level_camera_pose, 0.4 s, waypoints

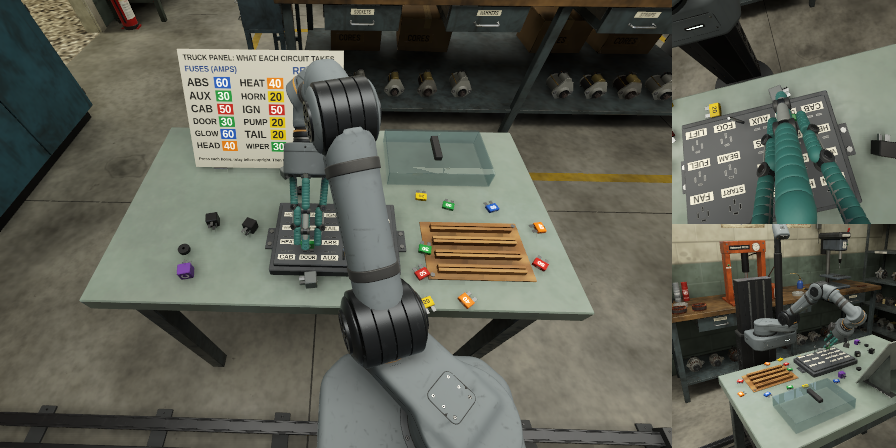R -62 562 371, -4 73 -68, -88 -35 -33, 34. Base. Head 2 54. Camera 646, 0 81 59, 100 0 0
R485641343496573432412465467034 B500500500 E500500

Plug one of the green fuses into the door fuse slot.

R484641343497573432412465467025 E499500
